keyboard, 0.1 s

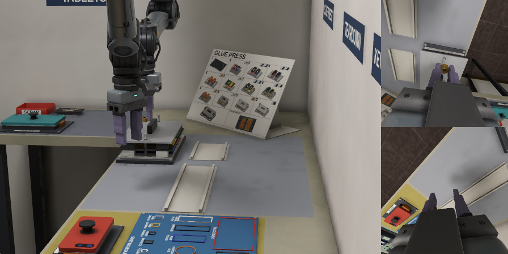R -156 414 1506, 0 100 0, 62 0 78, 43. L -136 420 1756, 0 100 0, -99 0 12, 20. Base. Camera 556, 0 25 97, 100 1 0

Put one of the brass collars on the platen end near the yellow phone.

L> d1 f5 x20
